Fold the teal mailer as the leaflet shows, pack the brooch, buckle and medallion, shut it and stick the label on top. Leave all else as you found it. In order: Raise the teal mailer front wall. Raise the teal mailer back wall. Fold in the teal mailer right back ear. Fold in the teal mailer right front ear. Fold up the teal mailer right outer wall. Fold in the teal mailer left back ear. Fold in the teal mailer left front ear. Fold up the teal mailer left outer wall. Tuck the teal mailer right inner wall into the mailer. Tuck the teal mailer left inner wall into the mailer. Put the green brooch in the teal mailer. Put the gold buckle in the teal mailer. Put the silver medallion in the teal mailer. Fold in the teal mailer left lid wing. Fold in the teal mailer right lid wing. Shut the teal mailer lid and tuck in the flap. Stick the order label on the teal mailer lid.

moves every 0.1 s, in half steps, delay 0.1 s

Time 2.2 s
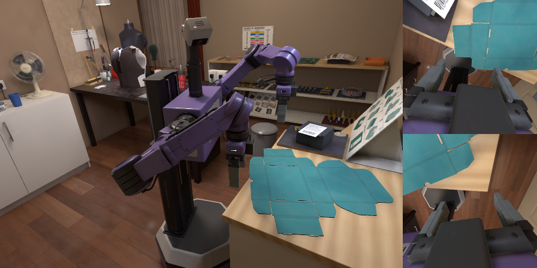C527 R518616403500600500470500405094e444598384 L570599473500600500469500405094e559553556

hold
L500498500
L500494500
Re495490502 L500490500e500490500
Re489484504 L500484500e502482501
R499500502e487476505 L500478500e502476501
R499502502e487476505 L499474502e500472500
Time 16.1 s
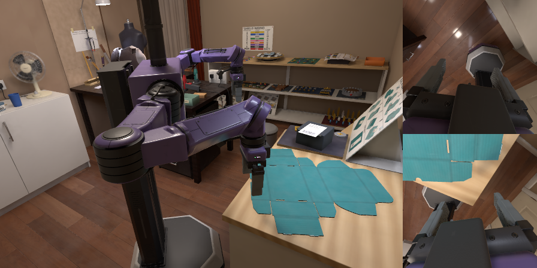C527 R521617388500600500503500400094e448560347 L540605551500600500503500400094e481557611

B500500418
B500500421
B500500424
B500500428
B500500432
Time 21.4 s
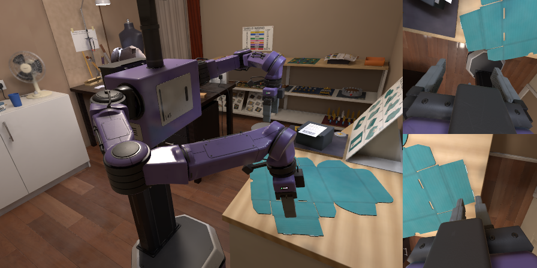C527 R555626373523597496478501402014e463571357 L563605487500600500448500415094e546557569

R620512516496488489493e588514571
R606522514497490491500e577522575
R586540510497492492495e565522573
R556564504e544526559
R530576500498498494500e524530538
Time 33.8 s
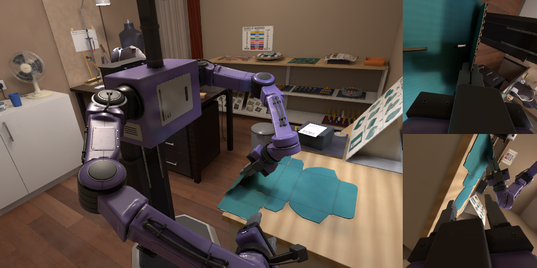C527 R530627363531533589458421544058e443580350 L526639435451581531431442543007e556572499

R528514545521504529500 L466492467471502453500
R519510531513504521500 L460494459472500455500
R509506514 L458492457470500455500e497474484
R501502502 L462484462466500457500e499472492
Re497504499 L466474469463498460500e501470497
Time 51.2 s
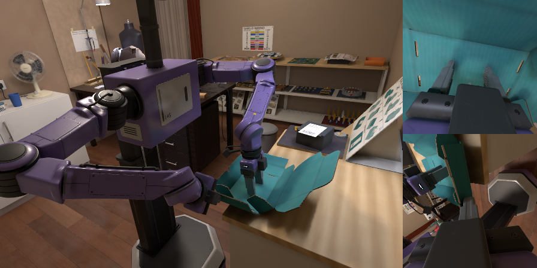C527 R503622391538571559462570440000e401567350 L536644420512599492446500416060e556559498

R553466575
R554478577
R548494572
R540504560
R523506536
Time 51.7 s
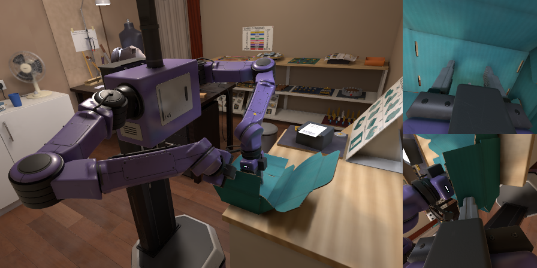C527 R515618408538571559462570440000e415573347 L536644420512599492446500416060e556559497

R507502508
R483494468
R461490435
R447494415
R446498411
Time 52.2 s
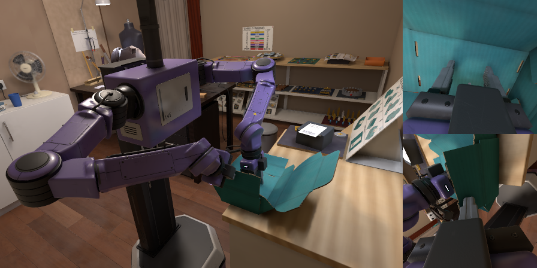C527 R510617401538571559462571440000e408569348 L536644420512599492446500416060e556559497

R448492410
R456480422498500501500 L501506502
R492482471486502507500 L504474505e505490515
R534492526469502515513e557518482 L509440514497500503497
R564500569458502521500e617532470 L525418536487500513497
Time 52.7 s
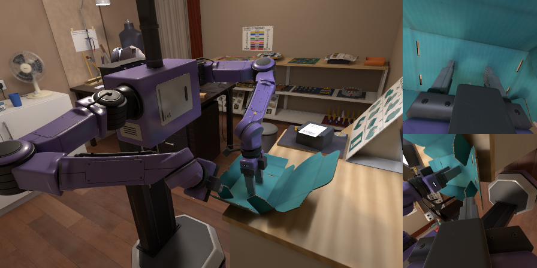C527 R504614389536577553459564435002e402566349 L536640421511599492446499416061e557557500

R574502580455504522525e648534474 L539420558478502522485
R575502578456506519500e667516489 L549426574472502529500
R572510575455504518512e673506506 L552436577469502532472
R568524568457504517500e671496524 L558458575467502533500
R566538564458502514509e665494543 L565480573465504533488
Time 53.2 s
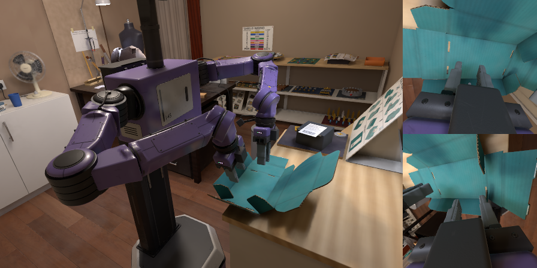C527 R521617407522595522449530420039e440570348 L547623436490595470448469420033e560558535

R568550561460502514500e652492555 L573506572463504534500
R567556559464502512508e640492568 L582520571460504533489
R557564548470502510500e613504569 L584530566462502532500
R540572537477500508504e580516559 L586532553466502529490
R522584520486500503500e544538542 L587540519475502519500
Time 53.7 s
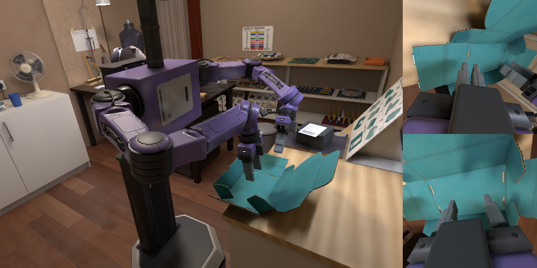C527 R535630420512599495446503416059e470570362 L566627452466576445459435436000e553569557

R506588506e517546524 L590546484486502509500
R499570498e501538510 L591554456
R497546497e497524503 L583554446498500501500
R499528498e496516501 L542546443
R498522501e499514503 L494532445
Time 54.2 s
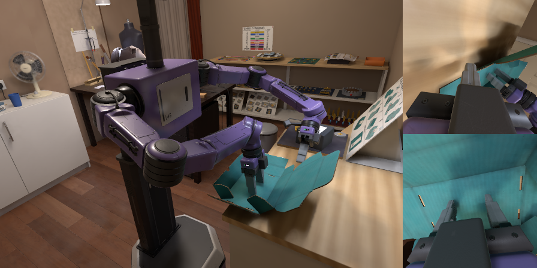C527 R537644420512599493446500416059e472577365 L585639444461570440462429441000e558577541

R498512501 L462522445
L457520449
R498512501501500502500 L473514465
L488506483
hold
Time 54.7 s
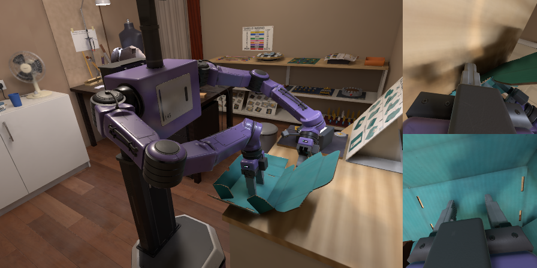C527 R537644420512599492446500416059e472577365 L578643435462571440462429441000e558578536

L500500500
R497512499
hold
R498512501
hold
R497512499 L501502497
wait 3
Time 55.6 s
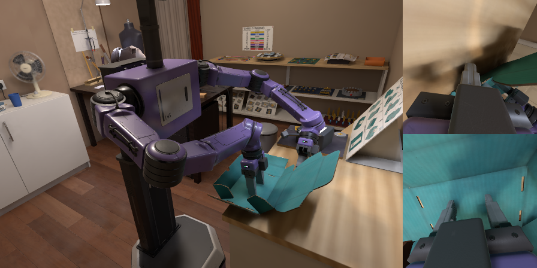C527 R537644420512599492446500416059e472577365 L578643434462571440462429441000e558578536

L480490522
L459480542
L442468547
L435462531
L434460498
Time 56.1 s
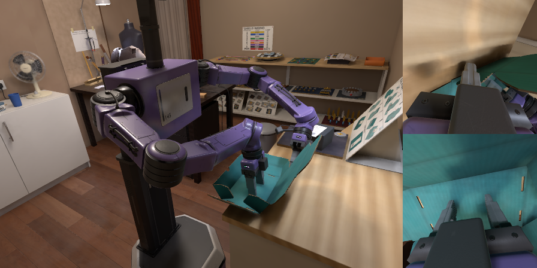C527 R537644420512599492446500416059e472577365 L570639441462571440462429441000e556574547

L435466470
R498512501 L445484445e510500469
L459502431e513510453
L475518428e515518438
R497512499 L489530436500502500500e512522437
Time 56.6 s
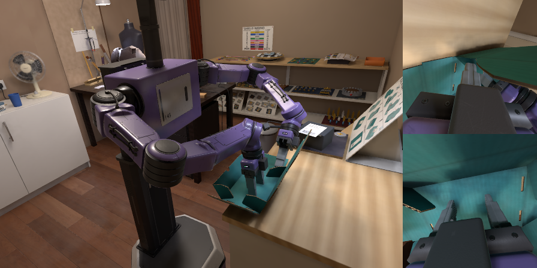C527 R537644420512599492446500416059e472577365 L558634432462571440462429441000e558573541

L498524458
L502510487
L503486527
L506468559
L513466582
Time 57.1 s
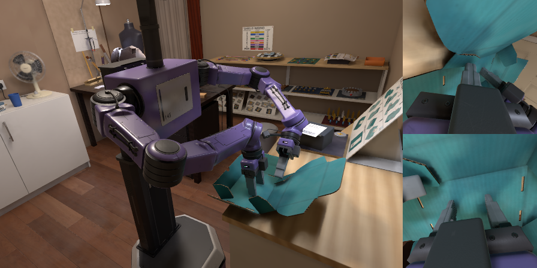C527 R537644420512599493446500416059e472577365 L557636428462571441461429441000e558573541

L519476591
L501492601
L477504612
R498512501 L460512617e439496606
L452514618
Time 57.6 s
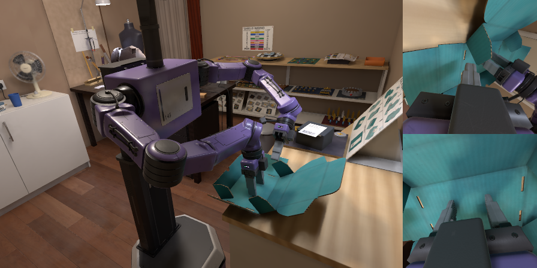C527 R537644420512599492446500416059e472577365 L556632451462571440461429441000e549569563

L440518608
L424520594
L409520580
L401520564
L419522522
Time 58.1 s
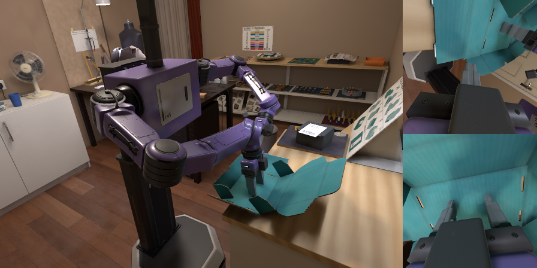C527 R537644420512599492446500416059e472577365 L540636474462571440461429441000e533565581

L443522477
L463522447
L476520443
L510504454
L548488467
